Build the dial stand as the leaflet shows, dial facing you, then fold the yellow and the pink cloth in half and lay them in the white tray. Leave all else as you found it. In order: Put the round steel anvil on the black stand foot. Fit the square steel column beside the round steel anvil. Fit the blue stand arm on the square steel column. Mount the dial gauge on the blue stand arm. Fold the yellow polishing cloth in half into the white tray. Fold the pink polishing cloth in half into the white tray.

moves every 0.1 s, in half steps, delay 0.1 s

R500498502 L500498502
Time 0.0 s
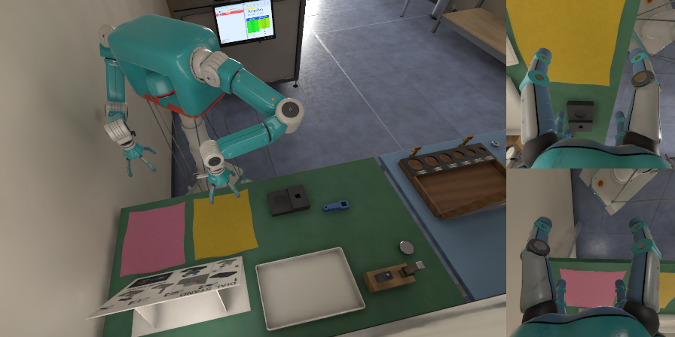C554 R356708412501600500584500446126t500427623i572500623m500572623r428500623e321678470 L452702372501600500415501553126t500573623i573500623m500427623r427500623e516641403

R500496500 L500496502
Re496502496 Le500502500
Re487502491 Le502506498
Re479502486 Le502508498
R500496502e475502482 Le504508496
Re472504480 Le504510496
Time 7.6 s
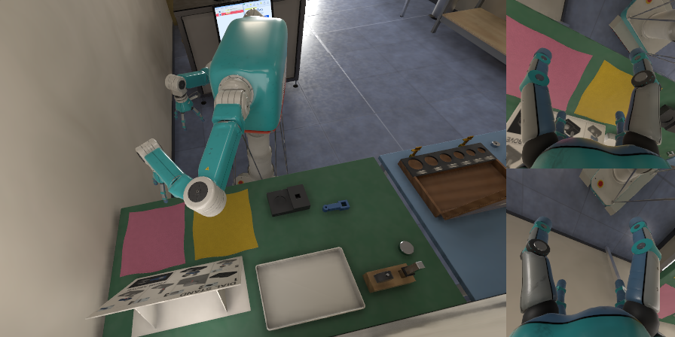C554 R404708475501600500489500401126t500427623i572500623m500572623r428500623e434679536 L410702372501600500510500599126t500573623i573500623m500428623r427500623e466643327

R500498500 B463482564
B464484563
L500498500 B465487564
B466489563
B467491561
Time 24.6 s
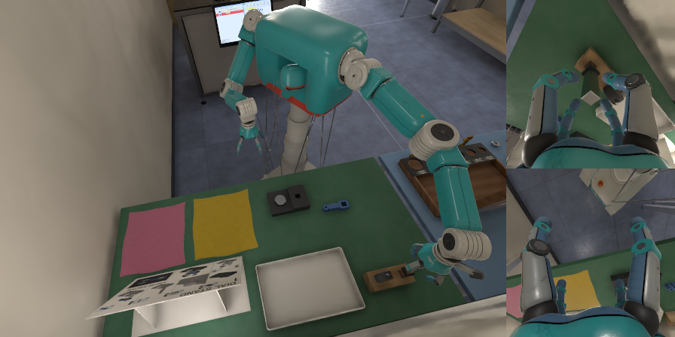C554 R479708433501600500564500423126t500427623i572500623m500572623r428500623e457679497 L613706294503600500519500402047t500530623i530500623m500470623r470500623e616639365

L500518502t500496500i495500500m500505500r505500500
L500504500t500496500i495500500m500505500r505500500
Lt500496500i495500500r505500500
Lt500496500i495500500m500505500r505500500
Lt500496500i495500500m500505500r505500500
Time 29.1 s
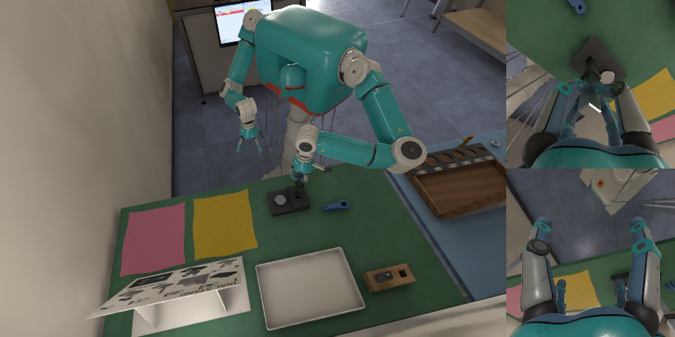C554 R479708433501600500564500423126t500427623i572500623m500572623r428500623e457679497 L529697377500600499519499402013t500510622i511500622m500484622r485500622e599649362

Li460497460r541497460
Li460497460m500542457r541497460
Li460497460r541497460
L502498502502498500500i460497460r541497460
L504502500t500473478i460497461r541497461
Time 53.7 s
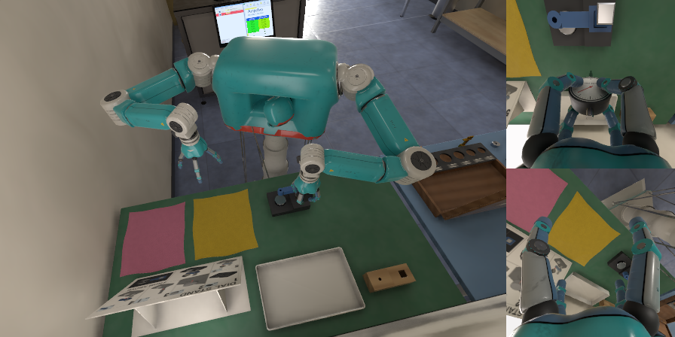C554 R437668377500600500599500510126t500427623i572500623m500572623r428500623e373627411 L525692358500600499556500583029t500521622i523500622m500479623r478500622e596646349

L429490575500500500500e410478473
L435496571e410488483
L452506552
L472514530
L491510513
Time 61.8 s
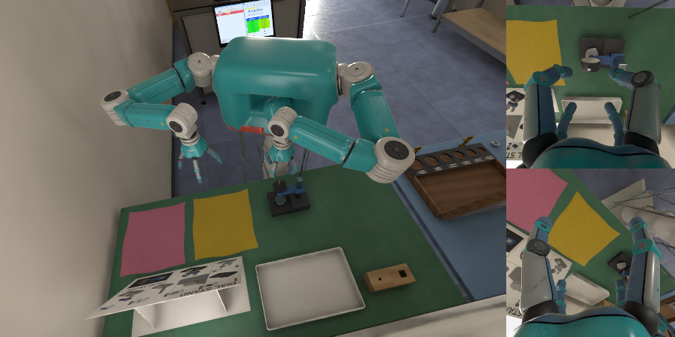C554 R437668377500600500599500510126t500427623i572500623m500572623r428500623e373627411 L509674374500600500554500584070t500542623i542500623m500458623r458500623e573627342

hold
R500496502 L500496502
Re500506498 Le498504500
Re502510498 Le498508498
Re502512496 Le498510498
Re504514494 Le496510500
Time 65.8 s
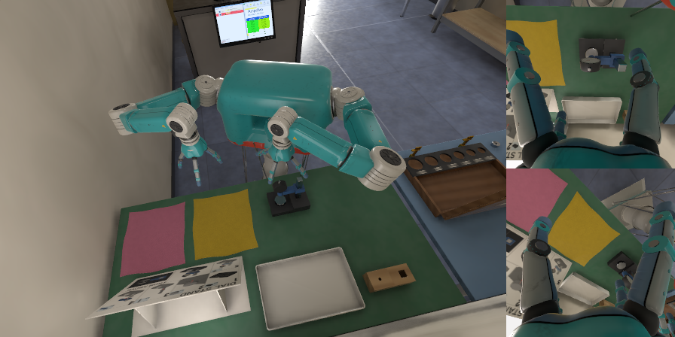C554 R437668377500600500599500510126t500427623i595500609m500572623r405500609e375637408 L509674373500600500554500584126t500572624i596500608m500428623r404500609e572635342

R498506498500494500500t500511500m500489500e498498504 L498490500500506500500t500489500m500511500
R495516492500484500500t500512500m500488500e495494508 L494480500500514500500t500489500m500511500e498484502
R489528485500470500500t500511500m500489500e493492513 L484478497500528500500t500490499m500510499e492464507
R484540477500458500500t500507499m500490499e491502513 L475484492500542500500t500493499m500510499e489456509
R482550473500452500500t500506500m500489500e492522507 L469492488500550500500t500494499m500511499e482476505
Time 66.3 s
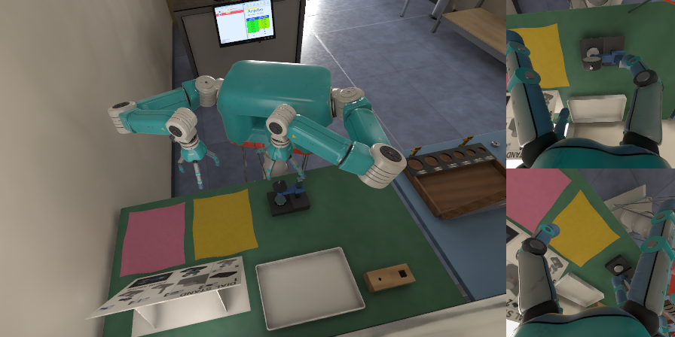C554 R435674375500600500596500526105t500441623i596500608m500559624r404500608e373637410 L506671373500600500567500574107t500560624i596500608m500440623r404500608e570629343

R480556469500448500500t500505500m500489500 L467496488500554500500t500495500m500512500
R480558467498444500500t500506500m500490500 L467500488500558500500t500494500m500506500
R480558469498444500500t500507500m500496500 L467504488500558502500t500493500m500506500
R480558471500444502500t500507500m500496500 L469506490500556502500t500492500m500504500e478496504
R480558469500444502500t500498500m500496500 L469506488498556500500t500502500m500504500e478486506
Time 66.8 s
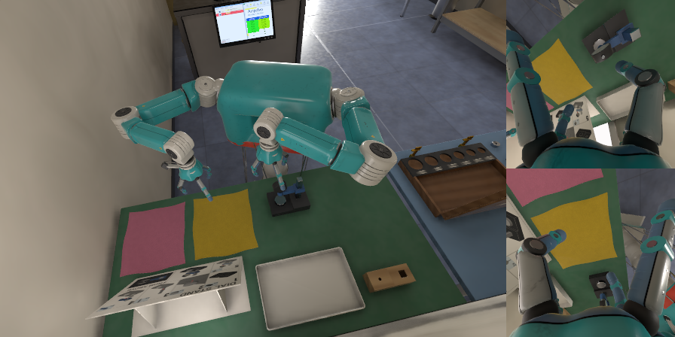C554 R429690366500600500571500570083t500450623i596500608m500547623r404500608e373647410 L497671369500600501595500531085t500550623i596500608m500452623r404500608e563630343

R480556469498444500500t500509499i498500502m500478496r502500502 L467508488498558500500t500490500i498500502m500521497r503500502e474500504
R480556469498444500500t500502500i499500500m500499500r501500500 L467510488500558500500t500498500i499500500m500501500r499500500
R480558469500444500500t500504500m500504500 L467514488500556502500t500497500
R480558469500444500500i501500499r499500499 L467518488500556502500t500499500i501500499m500493501
R480560469500444500500i503500497r497500497 L467522490500558500500t500499500i503500497m500495501
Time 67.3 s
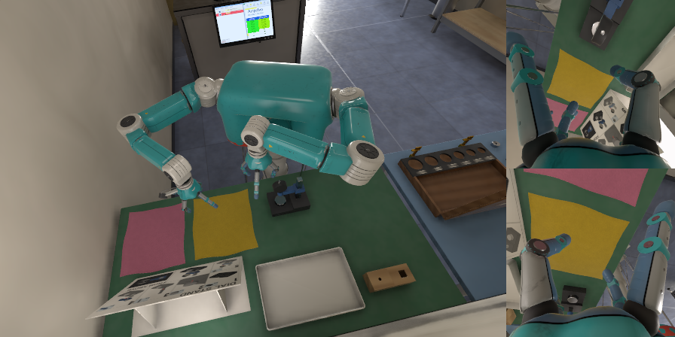C554 R423707357500600501526499597073t500455623i593500611m500541623r407500611e374655409 L488675365500600501597500477074t500545623i593500611m500458623r404500608e555633344

R480562469498446500500i503500497r497500497 L467526490498558500500i503500497m500498500
R480562471498448500500i503500497r497500497 L469534488498556502500t500501500i503500497
R484562473498450502500 L469542488500556502500
R489554481500464502500 L467552488500556500500
R493540490500480500500 L467564488498556500500
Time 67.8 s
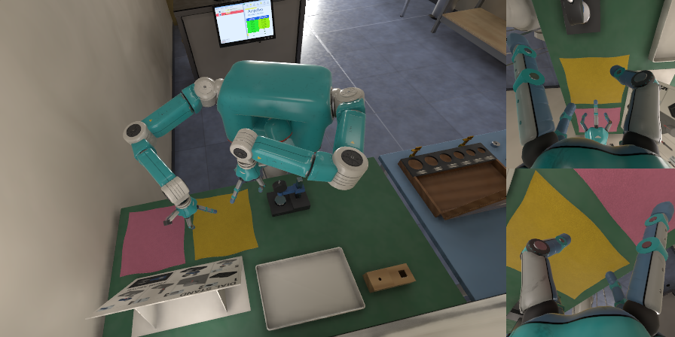C554 R418724349500600500478500598076t500455623i593500611m500544623r407500611e377663407 L479685361500600501572500430076t500545623i593500611m500456623r403500608e548641345

R496520496498490500500 L469578490498552502500e480540505
R500504500e500498500 L473590492500548502500e482544507
L479596492500538500500e485554509
L483596493498528502500e487564511
L490596497498518502500
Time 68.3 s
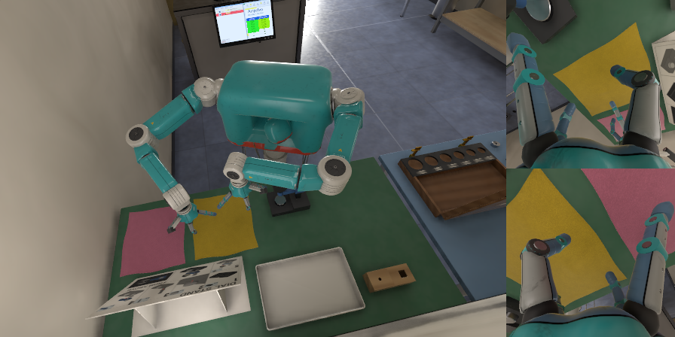C554 R418729348500600500472500596076t500455623i593500611m500544623r407500611e377664407 L472709358501600500536500407076t500545623i593500611m500455623r403500608e543655348

L494588500500510500500
L498570500500506500500
L500548502
L500524502
hold
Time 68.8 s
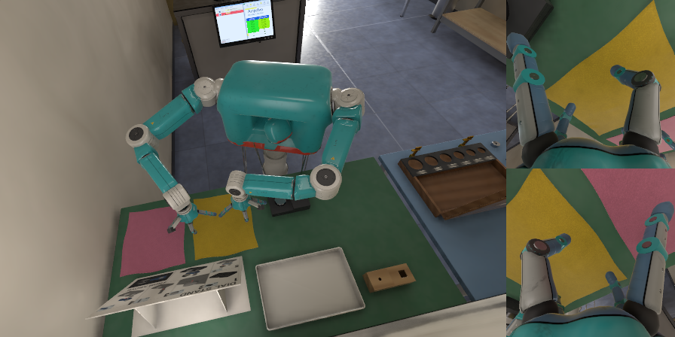C554 R418729348500600500472500596076t500455623i593500611m500544623r407500611e377664407 L471729358500600500528500404076t500545623i593500611m500455623r403500608e541665350

hold
hold
hold
R500504502 L502502500
R498518504 L500516500
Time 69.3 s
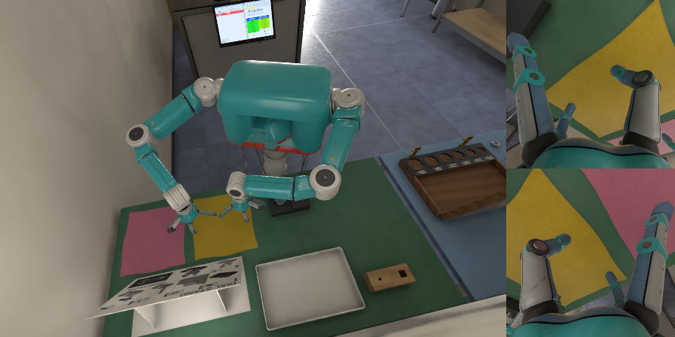C554 R418729348500600500472500596076t500455623i593500611m500544623r407500611e377664407 L470729358500600500528500404076t500545623i593500611m500455623r403500608e541665350

R496532504 L500532500
R496540502500500498500 L498542500
R498544502 L500542498
R500538502 L500538500
R500528502 L500528502
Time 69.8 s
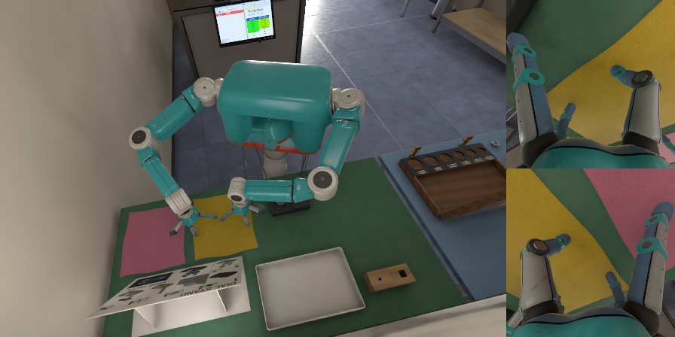C554 R417739348501600500472500596076t500455623i593500611m500544623r407500611e378670408 L470739358500600500528500404076t500545623i593500611m500455623r403500608e541671352

R500516502 L500516502
R500506502 L500506502
R500504502 L500502500
R500504502500500500500 L500504500
Rm500500501 L500504502500498500500
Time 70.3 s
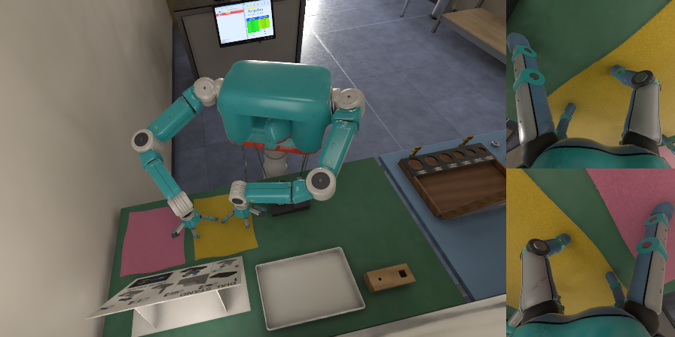C554 R417742348500600500472500596076t500455623i593500611m500545622r407500611e379671407 L470743358500600500528500404076t500545623i593500611m500455623r403500608e540672353

R500502502
hold
Lt500499500
hold
Lm500499501
Rt500505500m500495501 L500502500500500500500t500495500i503500497m500505501
R500504502500500500500
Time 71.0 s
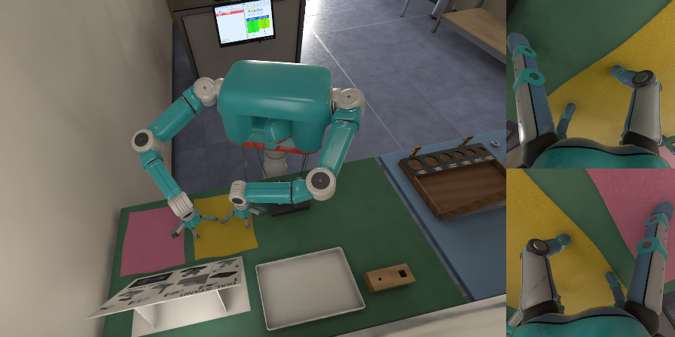C554 R417742348500600500472500596076t500455623i593500611m500545623r407500611e379671407 L470743358500600500528500404076t500545623i593500611m500456623r403500608e540672353

Rt500505500 L500504500t500495500m500505500
Rt500505500m500495500 Lt500495500m500505500
Rt500505500
Rt500505500 Lt500495500
Rt500506500m500499500 Lt500499500m500501500
Lt500495499i503500498m500507499r502500502
Rt500506499m500499500 Lt500491498i500500499m500513498r505500504
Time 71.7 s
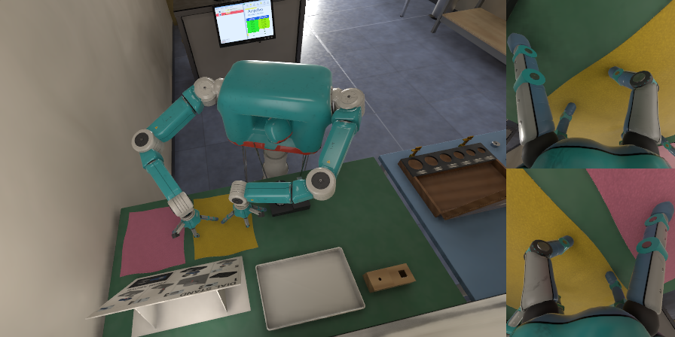C554 R417742348500600500471500596071t500460624i593500611m500545623r407500611e379671407 L470743358500600500528500404073t500542623i593500611m500456623r403500608e540672353

Rt500503499i503500497m500497500r497500497 Lt500490498i497500503m500515498
Rt500506498i502500498m500491499r498500498 Lt500490499i495500504m500514498r505500504
Rt500509498i499500501m500485499r501500501 Lt500491499i495500504m500513498r505500504
Rt500509498i496500503m500485498r504500503 Lt500491499i495500504m500510498r505500504
R500504502t500508499i495500504m500485499r505500504 L500504504500500500500t500491499i494500504m500508499r506500504
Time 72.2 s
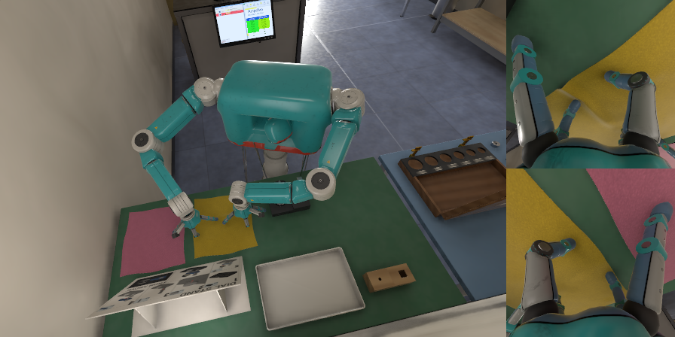C554 R417742349500600501472499596063t500467622i592500613m500543622r408500613e379671407 L470743357500600499528499404050t500534622i589500614m500471621r410500614e540672353

Rt500505499i495500504m500485498r505500504 Lt500491498i494500504m500506499r506500504
Rt500505499i495500503m500486498r505500503 L500504506t500491499i496500502m500505500r506500504
Rt500505499i497500502m500486498r503500502 Lt500491499i497500502m500504500r506500503
R502504500t500505499i498500501m500488498r502500501 Lt500491499i497500502m500504500r505500503
Rt500505499i496500502m500490499r504500502 Lt500491498i496500502m500504499
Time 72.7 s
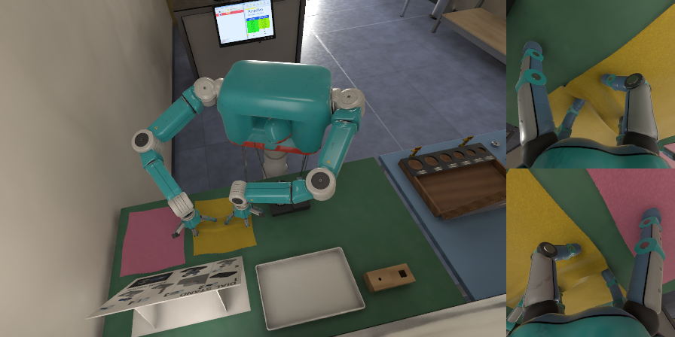C554 R417743348500600501472499596043t500474621i585500617m500531621r415500617e379671407 L470743357500600498529498404036t500528622i583500619m500479620r419500619e540672353

Rt500506499m500492499 Lt500491498i498500501m500504499r504500502
Ri496500502r504500502 Lt500491498m500504499r502500501
R498504504t500506499i496500502m500494499r504500502 Li499500500
Ri496500502r504500502 L500506506t500493499m500503500r501500500
Rt500505500i496500502r504500502 Lt500494499i498500501m500503500
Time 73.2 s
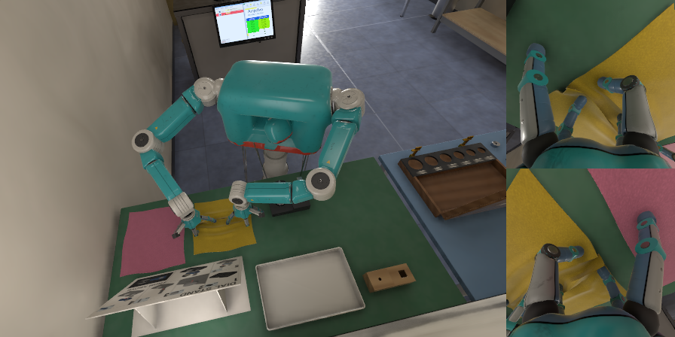C554 R417743348500600500471500596031t500479620i580500620m500523620r420500620e379671407 L470743357500600498529498404025t500521621i579500620m500483619r422500621e540672353

Rt500505500i497500501m500496500r504500502 Li497500501r502500501
Ri497500501m500496500 Lt500494498m500504499r502500501
Rt500506499m500496500 Lt500493498m500505499
Rm500496499
Rt500507498m500496499
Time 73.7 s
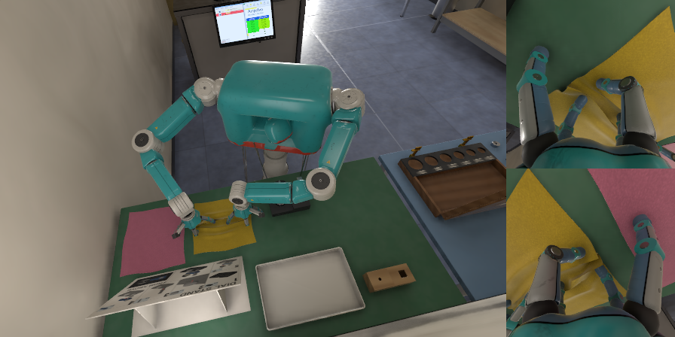C554 R417743348500600499471501596022t500482621i576500621m500517620r424500622e379671407 L470743357500600499528499404020t500518620i576500622m500485620r424500622e540672353

L500506504500500498500t500496500m500504499
Rt500505499m500497499 Lm500504499
R498504504500500500500m500497500 L502504502t500497500
Rt500502500 Lm500503499
Rt500502500m500497500 Lt500497499
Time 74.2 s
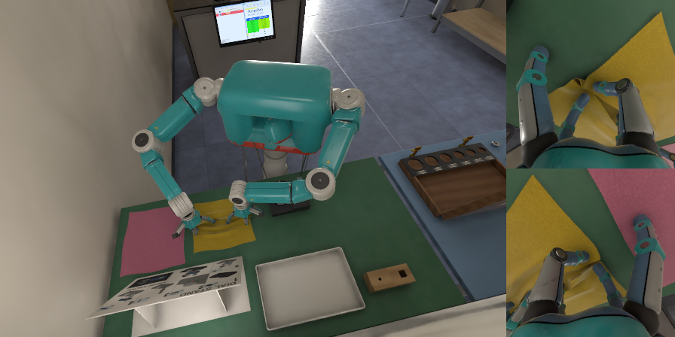C554 R417743348501600499472501596011t500489619i576500621m500513619r423500621e379671408 L470743357500600498528498404011t500514620i576500621m500489618r424500622e540672353

Rt500503500m500497499 Lt500496499m500502500
Rm500497499 Lm500502500
Rt500503499m500497499
Rt500504499m500497499 Lt500497500m500502500
Rm500497499 Lm500502500
Rm500496499
Lt500496499m500502499
Rt500504498 Lm500503499
Rm500495498
hold
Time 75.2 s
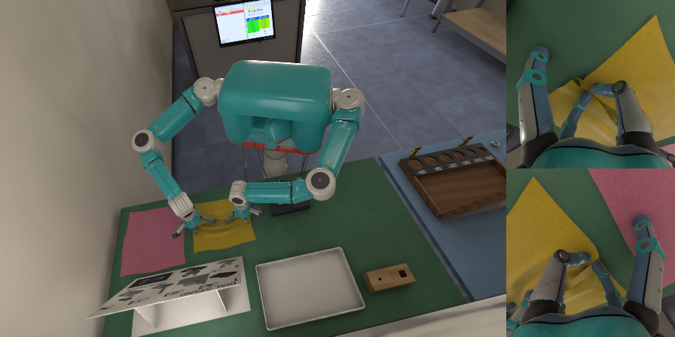C554 R417743348501600499472501596007t500491620i576500621m500511620r423500621e379671408 L470743357500600498528498404003t500510620i576500621m500493618r424500622e540672353

Rt500510495i502500499m500487493r499500499 L500504504t500490495i502500499m500511494r498500499
R498500504t500520486i503500499m500474480r497500498 L500500504t500480487i504500498m500523481r497500498
R498496504t500527478i502500499m500466468r499500499 L500496504t500474478i502500499m500531469r498500499
R498492504t500526477i500500501m500466467 L500492504t500474478i500500501r501500500
R500486504t500525479i498500501m500468470r502500501 L500488504i498500501
R500480502i497500501 L500482504r502500501
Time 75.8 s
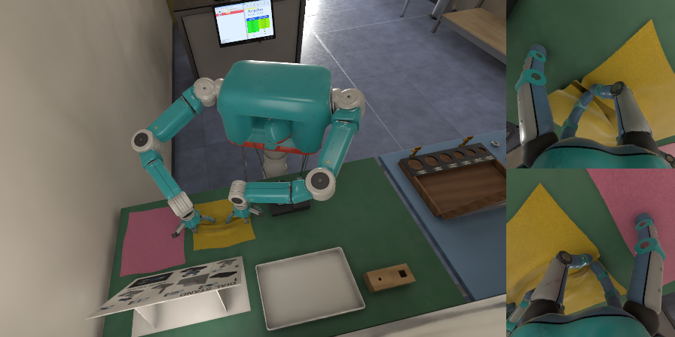C554 R417742349500600500472500596000t500495619i578500621m500508618r422500620e379670408 L470742357501600498528498404000t500508620i578500621m500496617r423500621e540672353

R500478500i499500500r502500501 L500478502r501500501
R500480500t500525478i499500500m500468469 L502480502i499500500
R502484502 L502484500
R502490502 L500490500
R500494502 Lr501500500
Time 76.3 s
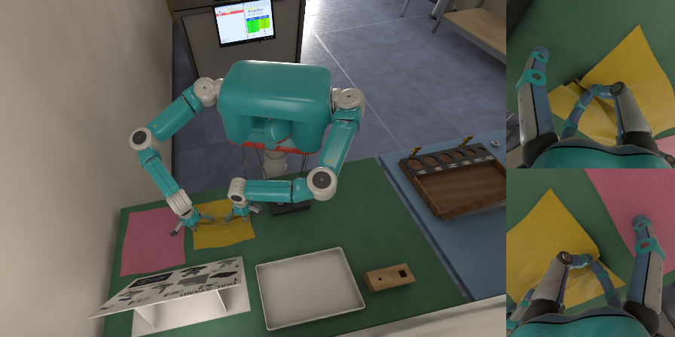C554 R417738348500600500472500596000t500495620i576500622m500508618r424500621e378668408 L470738357501600499529498404000t500508620i576500621m500496617r424500622e540670352

hold
hold
hold
hold
R500486502 L500484502
R500470502500502500500 L500468502500502502500
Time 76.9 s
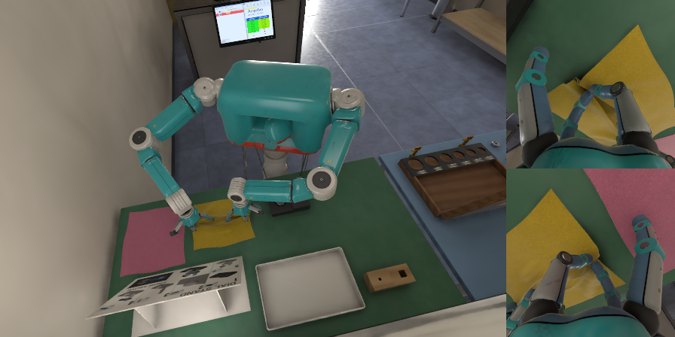C554 R417737349500600500472500596000t500495620i576500622m500508618r424500621e378668408 L470737358501600499529499404000t500507620i576500621m500496617r425500622e540669352

R502448502500504500500 L500450502500504502500
R502434502500504500500 L502434502500504500500
R502422500500504500500 L500420502500504500500
R502416502 L500414502500504500500
R502412502500504500500 L500412504502506500500
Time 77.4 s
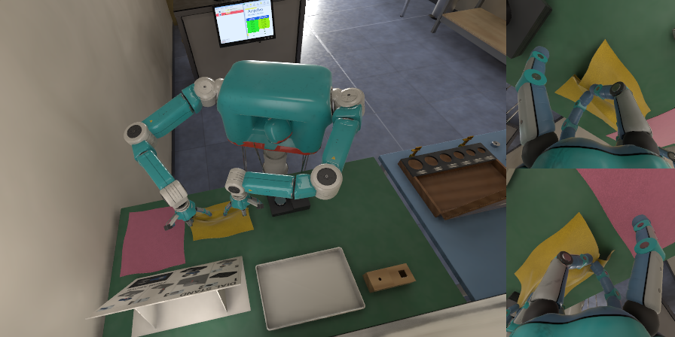C554 R417719348501600500475500597000t500495620i576500622m500508618r424500621e376659408 L470719357500600499525499403000t500508620i576500621m500496617r425500622e542660349

R504412502500506500500 L502412502502506500500
R510412501498508500500 L510412497498506500500
R518414499496508500500 L517414491496508498500e511446491
R528418496494510500500 L529418482494512498500e521444488
R536422493492512499500 L536422477490514499500
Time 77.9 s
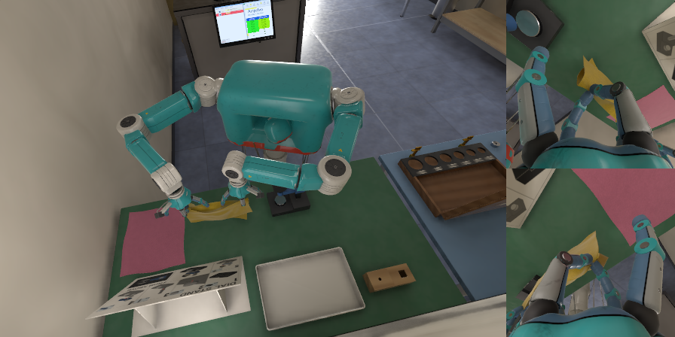C554 R421696347500600496482504598000t500495620i576500622m500508618r424500621e376649406 L473696355500600496518496402000t500508620i576500621m500496617r425500622e545646346

R543426491490514499500 L546426473488514499500
R549426490488514499500 L550426468488514499500
R555432490486516499500 L556432466486514499500
R557434488484516499500 L559434463484516499500
R561438487484516499500e534464471 L561438459484518499500e566450495
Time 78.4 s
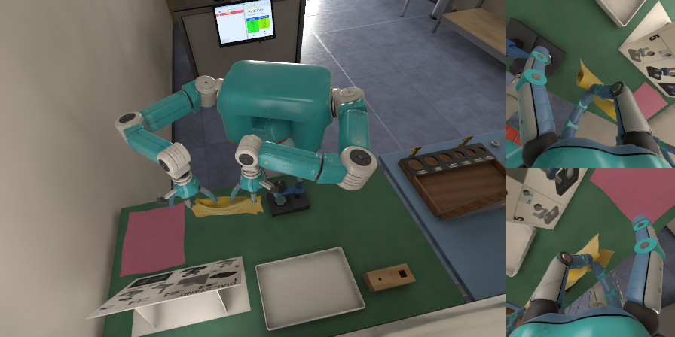C554 R435677344500599484496516599000t500495620i576500622m500508618r424500621e382641399 L487677345499599483504483401000t500508620i576500621m500496617r425500622e558635343

R565438487482518499500 L563438459484518499500t500474477e570438503
R565438489482518501500 L565438459482516499500e573452505
R567440489482516501500 L565440459482516501500e571466507
R567440485482518501500m500468469 L563442457482518501500
R567442485484518501500e556448474 L563442457484518501500
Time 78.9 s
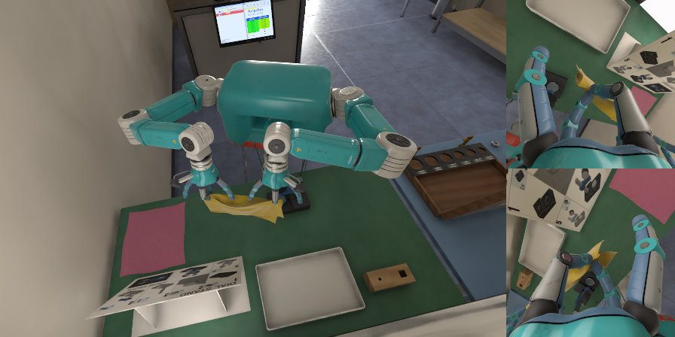C554 R452661339495595469512532594000t500494620i576500622m500508618r424500621e394630390 L505661333495595468488468406000t500508620i576500621m500497617r425500622e578623345

R561446489484516501500e551440484 L557446462484516501500
R552454492486512501500 L548454470486512503500
R538464493490508501500 L534464477490510503500
R524476496494506500500 L523476484494506500500
R512486499496504500500t500526477 L512486493
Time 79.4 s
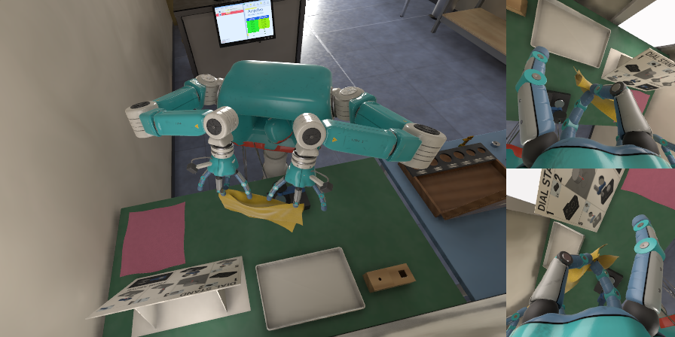C554 R465650336490591460522541588000t500494620i576500622m500507618r424500621e406620386 L516651324490591459478458412000t500508620i576500621m500497616r425500622e592620348

L502494500
hold
hold
hold
L500498502498502500500
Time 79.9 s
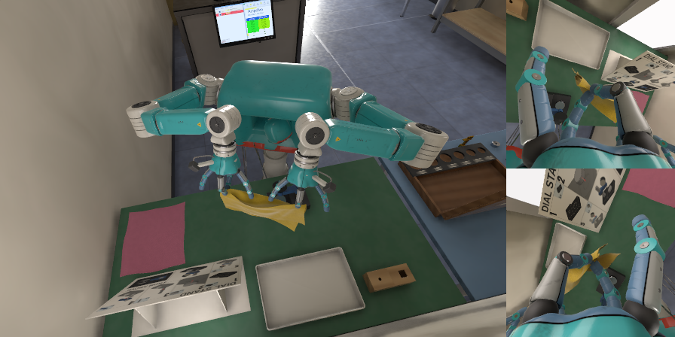C554 R465650336490591459522542588000t500494620i576500622m500507618r424500621e406619386 L517650324490591459479458412000t500508620i576500621m500497616r425500622e592620348

R500498502
L500496504500500500500
hold
L500498502
B500500503
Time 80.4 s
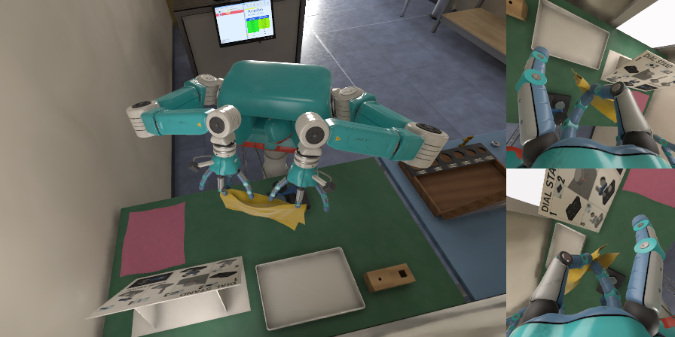C554 R465650336490591459522542588000t500494620i576500622m500507618r424500621e406620386 L516650324490590459478457412000t500508620i576500621m500497616r425500622e592620348

B499500513
B497500530
R504496504 L504496504 B495501546
B494502557
L502496502 B494504565
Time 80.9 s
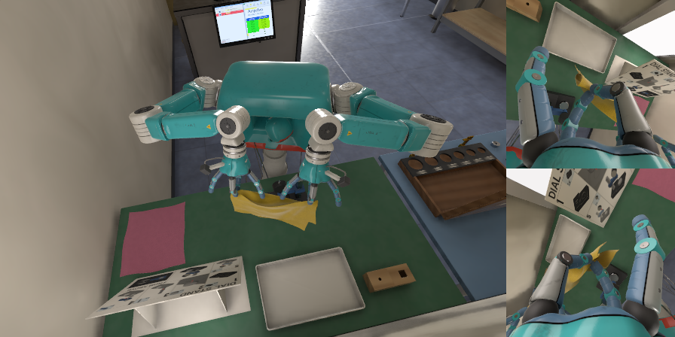C554 R477650335495591458512542590000t500494620i576500622m500507618r424500621e413620377 L530650328494590458488457410000t500508620i576500621m500497617r425500622e602620360

L502498500 B494505569
R502498500 B494507567
B494510559
B495512547
B496514531
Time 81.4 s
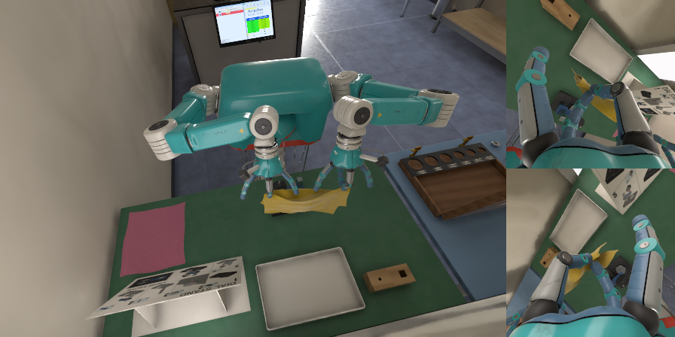C554 R500650333504591458493542590000t500494620i576500622m500507618r424500621e428620361 L553650338503590457507457410000t500508620i576500621m500497617r425500622e616620384

R498498500 L498498500
R494496502 L494498500
R494496504
hold
hold
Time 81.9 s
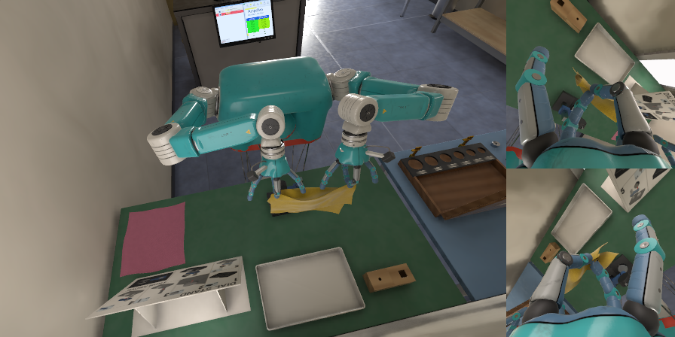C554 R502650333505591458491542590000t500494620i576500622m500507618r424500621e430620359 L554650339504590457509457410000t500508620i576500621m500497617r425500622e617620387

hold
L500496502
R500496504
hold
hold
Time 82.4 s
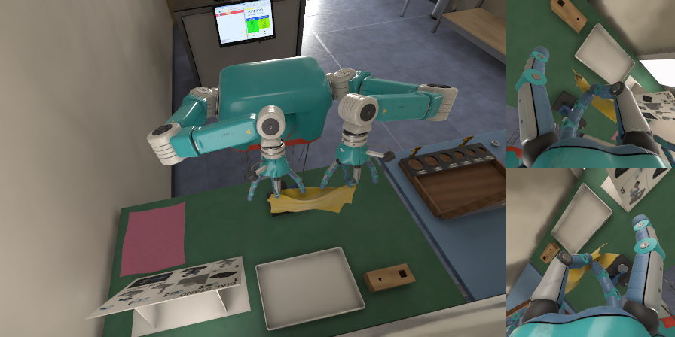C554 R502650333505591458491542590000t500494620i576500622m500507618r424500621e430620359 L554650339504590458509457410000t500508620i576500621m500497617r425500622e617620387

B500500500
hold
hold
hold
hold
